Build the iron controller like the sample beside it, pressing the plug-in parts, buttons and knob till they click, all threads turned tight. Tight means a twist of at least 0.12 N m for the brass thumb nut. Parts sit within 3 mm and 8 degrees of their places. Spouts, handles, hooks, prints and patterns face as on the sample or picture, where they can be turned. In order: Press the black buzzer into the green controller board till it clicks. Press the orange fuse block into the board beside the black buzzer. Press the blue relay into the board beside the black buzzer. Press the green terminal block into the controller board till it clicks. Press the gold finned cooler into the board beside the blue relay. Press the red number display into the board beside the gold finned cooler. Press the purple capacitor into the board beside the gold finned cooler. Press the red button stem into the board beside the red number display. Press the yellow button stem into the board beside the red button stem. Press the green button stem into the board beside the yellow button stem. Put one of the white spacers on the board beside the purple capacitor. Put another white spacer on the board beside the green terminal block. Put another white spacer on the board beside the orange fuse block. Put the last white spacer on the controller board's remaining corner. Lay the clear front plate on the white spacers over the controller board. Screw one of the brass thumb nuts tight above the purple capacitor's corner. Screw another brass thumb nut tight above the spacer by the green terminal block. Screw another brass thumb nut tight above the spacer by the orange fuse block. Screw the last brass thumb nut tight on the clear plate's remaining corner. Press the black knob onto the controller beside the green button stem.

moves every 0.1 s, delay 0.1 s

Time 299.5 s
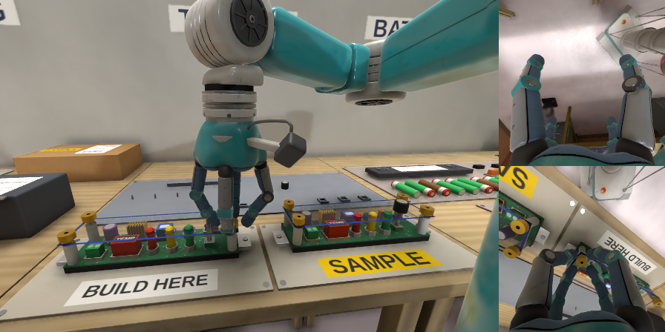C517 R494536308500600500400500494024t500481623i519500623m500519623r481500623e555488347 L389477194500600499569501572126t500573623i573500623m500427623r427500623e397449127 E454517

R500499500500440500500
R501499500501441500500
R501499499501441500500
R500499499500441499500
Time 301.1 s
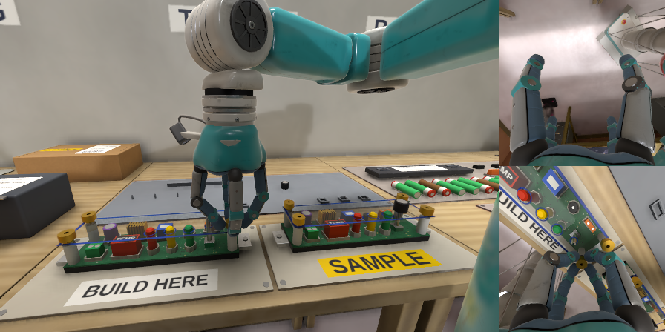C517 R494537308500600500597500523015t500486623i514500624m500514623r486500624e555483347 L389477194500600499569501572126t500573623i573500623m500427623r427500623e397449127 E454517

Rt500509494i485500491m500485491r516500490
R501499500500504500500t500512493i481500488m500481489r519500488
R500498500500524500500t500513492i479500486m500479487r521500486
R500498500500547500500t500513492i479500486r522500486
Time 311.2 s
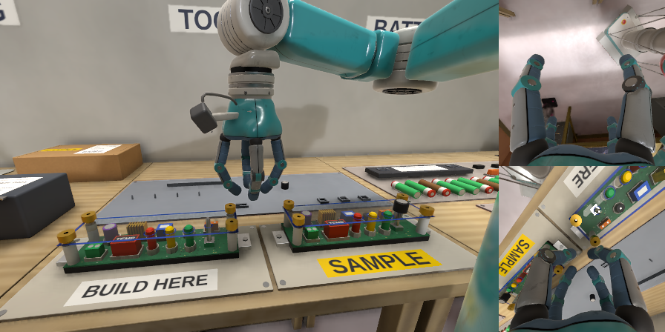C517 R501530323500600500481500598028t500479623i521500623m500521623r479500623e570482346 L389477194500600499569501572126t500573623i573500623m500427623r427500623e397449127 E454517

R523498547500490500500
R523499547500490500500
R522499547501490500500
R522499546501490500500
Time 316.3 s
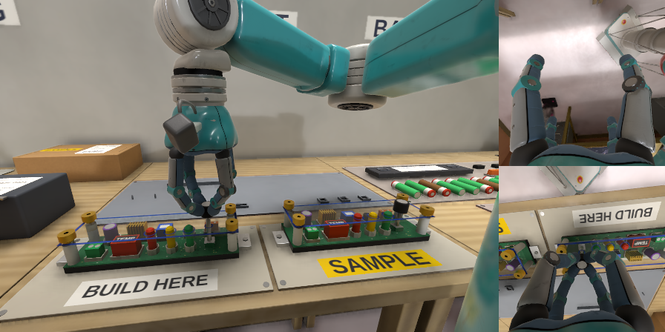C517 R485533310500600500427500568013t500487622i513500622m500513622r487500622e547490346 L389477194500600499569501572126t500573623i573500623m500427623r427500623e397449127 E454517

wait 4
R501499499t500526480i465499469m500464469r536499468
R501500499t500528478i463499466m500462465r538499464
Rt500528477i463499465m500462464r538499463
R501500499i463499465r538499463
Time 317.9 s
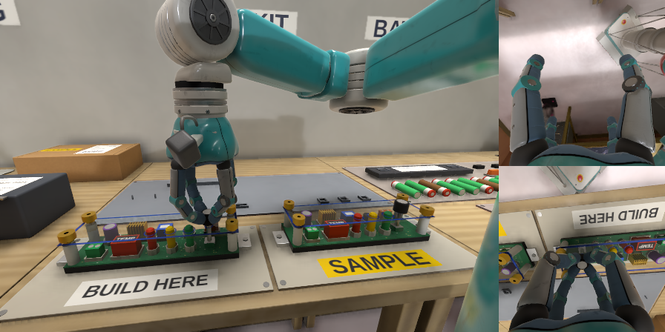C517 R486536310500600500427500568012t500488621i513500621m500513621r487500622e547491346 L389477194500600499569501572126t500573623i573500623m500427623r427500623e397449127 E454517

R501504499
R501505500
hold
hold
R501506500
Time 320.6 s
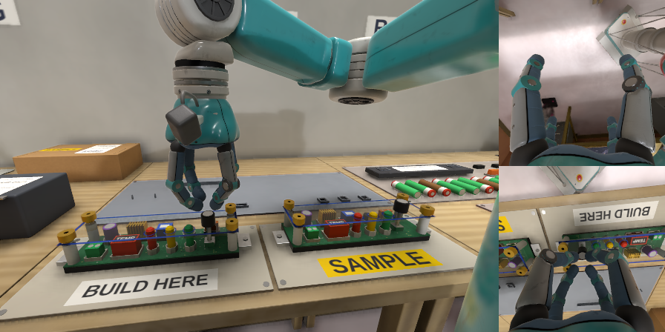C517 R486528310499600501426499568018t500485620i516500621m500516621r484500621e548487347 L389477194500600499569501572126t500573623i573500623m500427623r427500623e397449127 E454517

R519466523t500478503i522500502m500522502r478500502
R526477532t500482501i519500501
R529487536t500489501r488500501
R528495535499500499500i506500500m500506500r494500500
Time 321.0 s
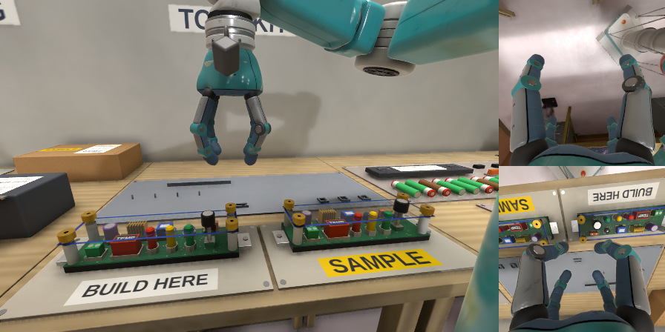C517 R495516322499600501426499568058t500464623i535500623m500535623r465500623e559475348 L389477194500600499569501572126t500573623i573500623m500427623r427500623e397449127 E454517

R525498531t500498500
R519499523
R512499515i501500500
R506499507
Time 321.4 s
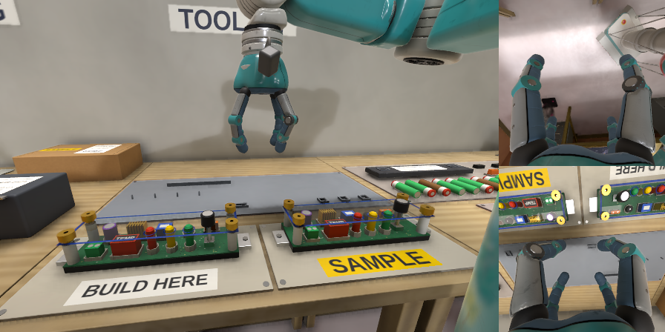C517 R504516334500600500426500568065t500461623i538500623m500539623r461500623e575471345 L389477194500600499569501572126t500573623i573500623m500427623r427500623e397449127 E454517

hold
hold
hold
hold
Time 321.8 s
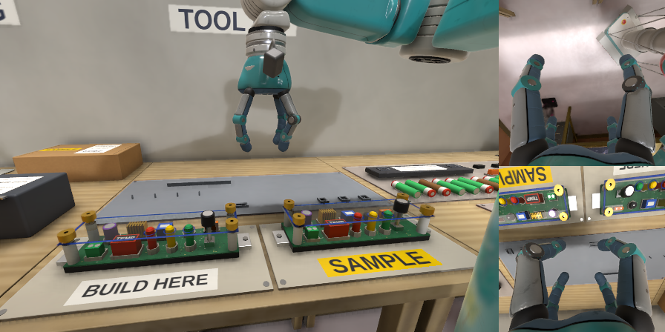C517 R505516335500600500426500568065t500461623i539500623m500539623r461500623e577471344 L389477194500600499569501572126t500573623i573500623m500427623r427500623e397449127 E454517

hold
hold
hold
hold
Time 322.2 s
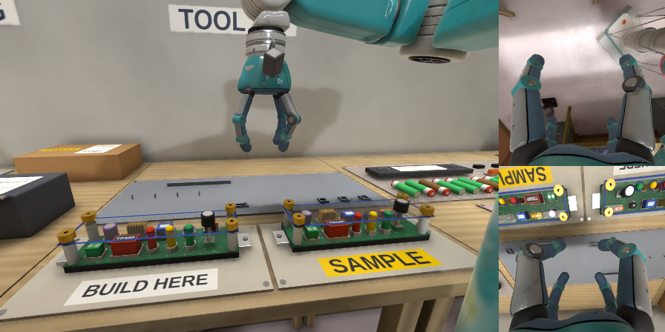C517 R505516335500600500426500568065t500461623i539500623m500539623r461500623e577471344 L389477194500600499569501572126t500573623i573500623m500427623r427500623e397449127 E454517

done
